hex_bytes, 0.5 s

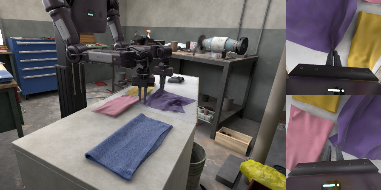R 11 327 846, 0 100 0, 100 0 2, 14. L 132 319 1048, 0 100 0, -94 0 35, 3. Base. Camera 1160, 1 34 94, 100 -4 0

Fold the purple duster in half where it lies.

8278767AE801805BEDB5881080A813800800800F4F800800800
